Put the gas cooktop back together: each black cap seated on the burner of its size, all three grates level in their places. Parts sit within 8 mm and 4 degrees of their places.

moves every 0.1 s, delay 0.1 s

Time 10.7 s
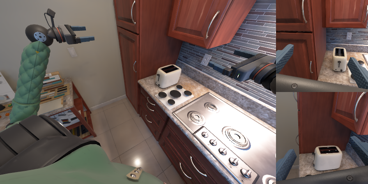C544 R598544349476507597591468525110e695559203 L434532406577507564560526425110e344624305 E526544

hold
hold
hold
hold
hold
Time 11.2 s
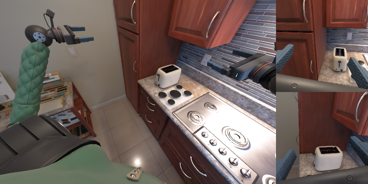C544 R597544349476507597591467525110e696559204 L433532406577507564561525425110e346625304 E526544

R498510504498501500500
R493523512496501501500
R490536519494502501500
R489544523493502501500
R488547524493502501500
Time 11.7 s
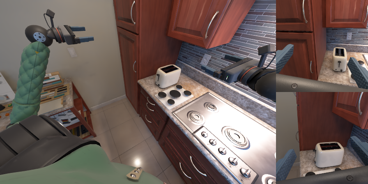C544 R595553354477512597592470525110e695563212 L433532406577507564560525425110e345625305 E526544

R488548524493503501500
R489548524492503502500
R489548524492503502500 L500498497
R488548524492502502500
R488547524492502502500
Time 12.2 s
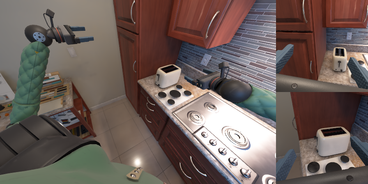C544 R588579368481525595594476525110e691575230 L433532406577507564560526425110e345625304 E526544

R488547524492503502500
R488548524492503502500
R489546523493503502500
R489547524493503502500
R488548524493503503500
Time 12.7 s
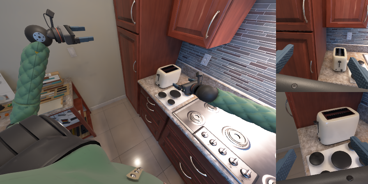C544 R582605382484538591596483524110e684587246 L433532406577507564560525425110e345625304 E526544

R488547524492502503500
R488547523492502503500
R489546523493503503500
R488547523493503503500
R488547524493502503500
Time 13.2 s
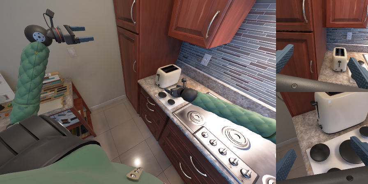C544 R575632395486549586597491521110e674598261 L434532405577507564560525425110e346625304 E526544

R489544523493502503500
R489542520494503503500
R491534516495502502500
R494522511496501501500
R499508505
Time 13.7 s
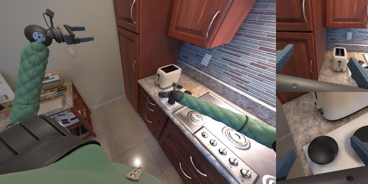C544 R569656408486559580598499518110e663607272 L434532405577507564560525425110e346625303 E526544

R500502500
hold
hold
hold
hold
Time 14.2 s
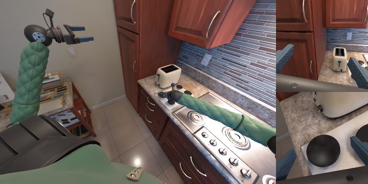C544 R569658409486560579599500517110e662608274 L434532405577507564560526425110e346625304 E526544

R500498498
R500497498
R500497498e496505502
Re496505502
hold
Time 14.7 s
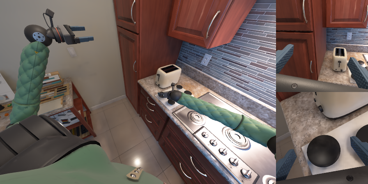C544 R569658409486560579599500517110e662608274 L434532405577507564560525425110e346625304 E526544

hold
R498506501
R497513504
R497517507
R498517509501501501500 L501498498
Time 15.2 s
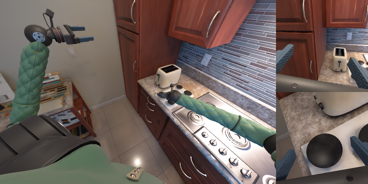C544 R568662411486560579598500517110e660610275 L434532405577507564560525425110e346625304 E526544

R498515508
R499512505500500500500
R500505502
hold
hold
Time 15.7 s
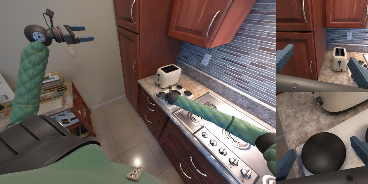C544 R567669414486560579599500517110e657614276 L434532405577507564560525425110e346624304 E526544

R500498498500500500460
R501499499500500500460
R501499499500500500460
R500499499500500500460
R500497498500500500490
R500492498500500500490
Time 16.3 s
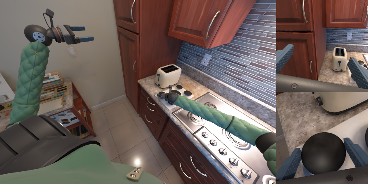C544 R567669415487560579599500517085e657614277 L434532405577507564560525425110e346624304 E526544

R500484499501500500490
R500476499
R501473498
R501475498
R501482498
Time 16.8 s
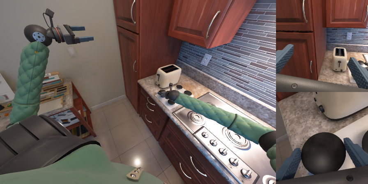C544 R567661414487559579599500517085e658610277 L434532405577507564560525425110e346625303 E526544

R501490499
R500494499
hold
hold
R509495490500502500500
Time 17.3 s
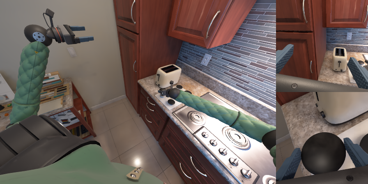C544 R567656414487559579599500517085e659607278 L434532405577507564560525425110e346624304 E526544

R519493481500503500500
R529491472500504501500
R535491465500506501500
R538492461500507500500
R537494462500507500500
